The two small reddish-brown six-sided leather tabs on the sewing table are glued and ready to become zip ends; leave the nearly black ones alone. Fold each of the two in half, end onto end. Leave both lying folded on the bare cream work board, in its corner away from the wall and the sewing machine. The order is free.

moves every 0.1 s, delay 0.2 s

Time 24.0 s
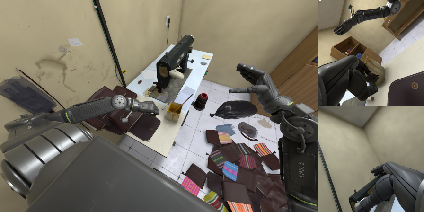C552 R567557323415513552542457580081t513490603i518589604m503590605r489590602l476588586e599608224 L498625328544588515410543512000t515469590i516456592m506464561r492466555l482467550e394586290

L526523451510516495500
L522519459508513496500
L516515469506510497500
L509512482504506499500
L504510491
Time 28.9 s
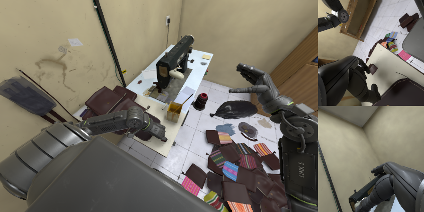C552 R567557323415513552542457580081t513490603i518589604m503590605r489590602l476588586e599608224 L501637308512594533414493551018t514482591i514439591m505464562r492466555l482467550e405600292

L505504496
L510509494
L509512494
L505512496
L501511498
L500508499501500499500
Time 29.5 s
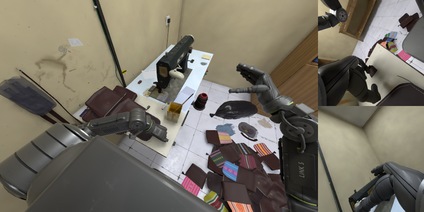C552 R567557324415513552542457580081t513490603i518589604m503590605r489590602l476588586e599608224 L504640307511594533414493551018t514482591i514439591m505464562r492466556l482467550e408603291

L500505500
hold
L499498500
L499493500i500499502
L499488500
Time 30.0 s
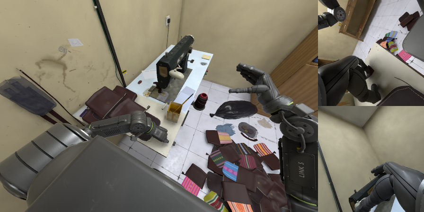C552 R567557324415513552542457580081t513490603i518589604m503590605r489590602l476588586e599608224 L504643306512593533414493551017t514482591i514440590m505464562r492466556l482467550e408604290

L499486499
L500489499i500501500
L500494499
hold
hold
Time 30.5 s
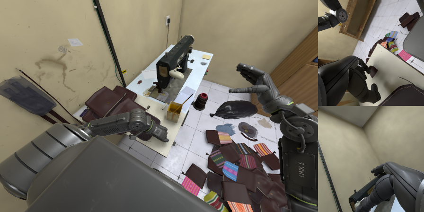C552 R567557323415513552542457580081t513490603i518589604m503590605r489590602l476588586e599608224 L504639306512593533414493551018t514482591i514439592m505464562r492466556l482467550e408603291

hold
L497490504499498500500t499505500i499495499
L495481511499494499500t498507500i499493499
L490478524500488498500
L486481534500483497500
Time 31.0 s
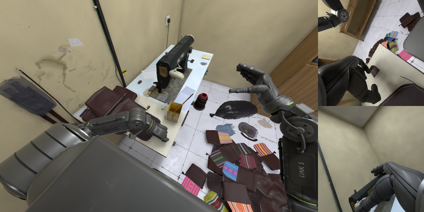C552 R567557323415513552542457580081t513490603i518589604m503590605r489590602l476588586e599608224 L503636307512594533413493550021t514484591i514437592m505464562r492466556l482467550e408602292

L483484540501479496500t501502500e487486497
L482486542501478495500t501501500e489490494
L482487543501477496500
L482487543501477496500
L482487543501477496500
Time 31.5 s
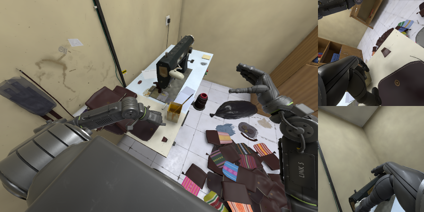C552 R567557323415513552542457580081t513490603i518589604m503590605r489590602l476588586e599608224 L497629323507593535403498524028t513489591i513433591m505464562r492466556l482467550e403596292

L482488543501477496500
L482489545501477496500
L482490546502477497500
L482491549502477498500
L481492552502477499500
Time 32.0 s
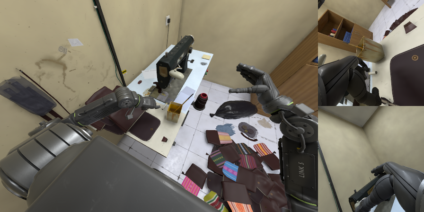C552 R567557323415513552542457580081t513490603i518589604m503590605r489590602l476588586e599608224 L489624343500593537401505489028t513489591i513433591m505464562r492466556l482467550e401595291

L481495556502478500500
L481498559502478501500
L482501561502478502500
L482503561502479504500
L482506562502478504500
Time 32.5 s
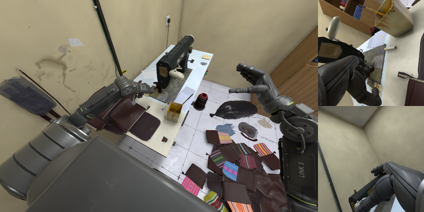C552 R567557323415513552542457580081t513490603i518589604m503590605r489590602l476588586e599608224 L480622368488592537410506457028t513489591i513433591m505464562r492466556l482467550e407598296

L482508561501478504500
L482510559501478503500
L482512557500478503500
L483513555500477502500
L483514553500477502500
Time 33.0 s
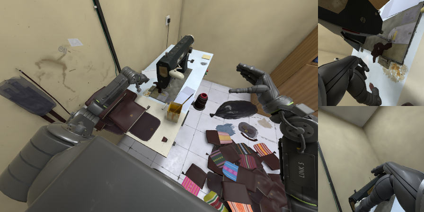C552 R567557323415513552542457580081t513490603i518589604m503590605r489590602l476588586e599608223 L472625395473591530429503430028t513489591i513433591m505464562r492466556l482467550e420600307

L484514549500478502500
L485513545500480502500
L488511537500484502500
L491508528501488501500
L495504516501493501500
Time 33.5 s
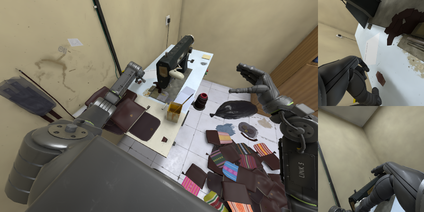C552 R567557323415513552542457580081t513490603i518589604m503590605r489590602l476588586e599608223 L464632417463591518456500410028t513489591i513433591m505464562r492466556l482467550e437598319

hold
hold
hold
hold
hold
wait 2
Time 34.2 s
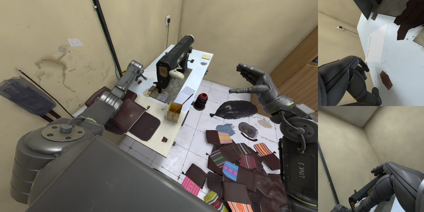C552 R567557323415513552542457580081t513490603i518589604m503590605r489590602l476588586e599608223 L462633423461591515464500407028t513489591i513433591m505464562r492466556l482467550e445594324

L500498498
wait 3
L500512498500499501500
L499524497
L499527496
L500520497
L500512498
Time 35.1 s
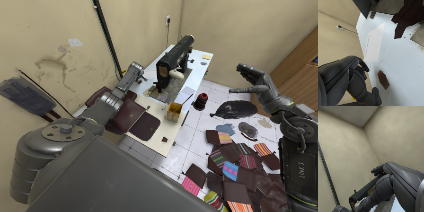C552 R567557323415513552542457580081t513490603i518589604m503590605r489590602l476588586e599608223 L462637422460591515465499406028t513489591i513433591m505464562r492466556l482467550e446595324

L500508499
L500504499
hold
hold
Li500500501
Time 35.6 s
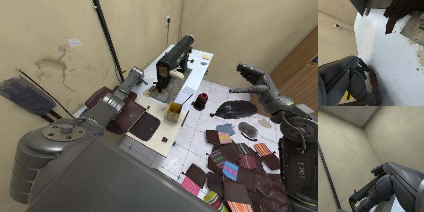C552 R567557323415513552542457580081t513490603i518589604m503590605r489590602l476588586e599608223 L462643422460590515465500406028t513489591i513433591m505464562r492466556l482467550e447596323

hold
Lt500498500i500502501
Lt501491500i501508501
Lt501490500
L499502498t500498499i500503499r500500499
Lt501497499i501505498m501500498r500500497l500500498
L499502498t501497499i501506498m501500497l501500498
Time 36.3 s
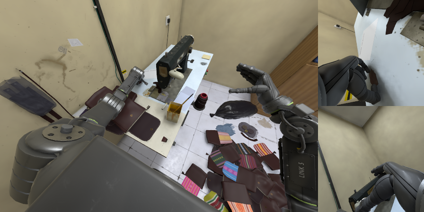C552 R567557323415513552542457580081t513490603i518589604m503590605r489590602l476588586e599608223 L462643422460590515465500406018t513481591i514437592m505464562r492466556l482467550e447596323

hold
Lt501495500i501505500m500500497r500500498l501499498
L500499499t501495500i501504500m500500497r500500498
L500498499i500504500r500500498l500500498
L499497499t501496499i500504500m500500497r500500498l500500498
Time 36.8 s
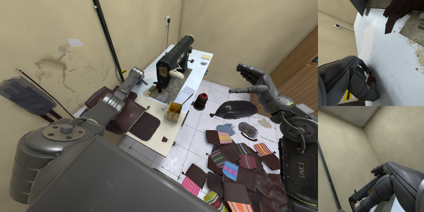C552 R567557323415513552542457580081t513490603i518589604m503590605r489590602l476588586e599608223 L462643422460590515465500406011t514478589i515444589m506464558r492466552l482466547e447596323

L499496499r500500498
L499495499t500499500i500501501m500500498r500500498l500500498
Lt500501501m500499499r500499499l500499499
L500496498t500500501m500499501
Lr500499501l500500501
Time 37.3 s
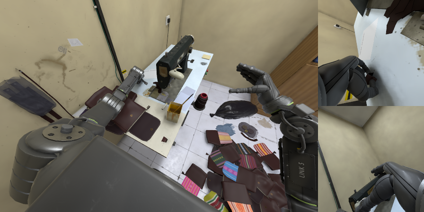C552 R567557323415513552542457580081t513490603i518589604m503590605r489590602l476588586e599608223 L461642422460590515465500406004t514473589i515448590m506464555r492466549l482466544e447596323

L500497499i500501500m500500502
L500498499m500500502r500500502l500501502
Li500500501m500500502
Lt500500501m500500502r500501502l501501502
Lm500500502r500501502
Lm500500502l500500502
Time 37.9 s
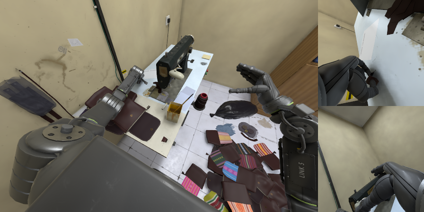C552 R567557323415513552542457580081t513490603i518589604m503590605r489590602l476588586e599608223 L462642422460590515465499406005t514473590i515448591m506463558r492465551l482467546e446596323

Lt500499500i500501500m500500502r500500502
L500498499t500498499i500502499m500500501r499500500
L500497499m500500499r500500499l500500499
L500496499t500498499i500502499
L500496499m500500498
Lr500499499l501500499
L500497499
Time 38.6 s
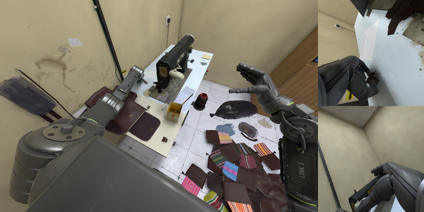C552 R567557323415513552542457580081t513490603i518589604m503590605r489590602l476588586e599608223 L462641422460590515465500406002t515471589i515450590m506463559r492466552l482467547e446595323

Lt500499500i500501500
Lt500500501i500500501m500500505r500501504l500501503
L500498498
Lt500501501i500499501l500500503
Lt500500501i500501500
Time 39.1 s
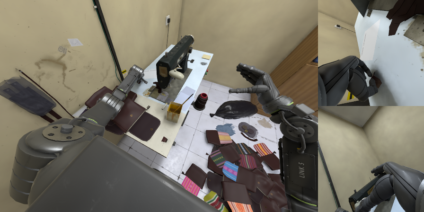C552 R567557323415513552542457580081t513490603i518589604m503590605r489590602l476588586e599608223 L462640422460590515465500406001t515470590i515450591m506463560r492466553l482467548e446595323

Lt500498499i500502499m500500499r500500499l500499500
Lt500500499i500500499l500500499
Lt499507500i499492500r500500499
L500500499t499514502i498486501m499500501r500500501l500500501
L500501498t499514502i498486501
L500503498t499510501
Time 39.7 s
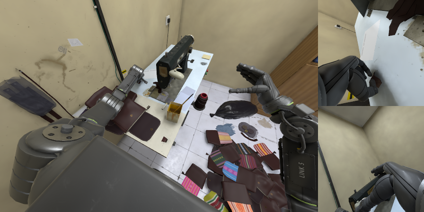C552 R567557323415513552542457580081t513490603i518589604m503590605r489590602l476588586e599608223 L462640422460590515465500406006t514473590i515447591m506463561r492466554l482467549e446595323

L500504498501501499500t500505499
L500504499t500502499
L500504499
L500504499500500500500
L500504499
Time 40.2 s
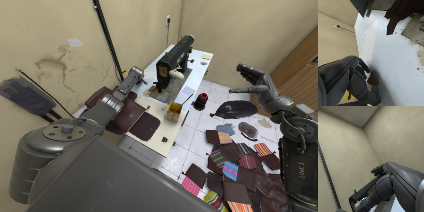C552 R567557323415513552542457580081t513490603i518589604m503590605r489590602l476588586e599608223 L462642422461591516464500407024t513486591i513435592m505463562r492466555l482467550e446596323

L500502499
hold
hold
Lt500496500i500504500
Lt501495500i501505500
hold
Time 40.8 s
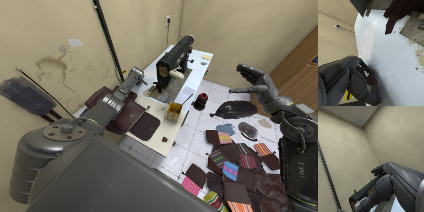C552 R567557323415513552542457580081t513490603i518589604m503590605r489590602l476588586e599608223 L462643422461591516464501407024t513486590i513435591m505463562r492466555l482467550e447596323

Li501505500
Li500505500
Lt500499500
Lt500498500i500504500
Lt500497500
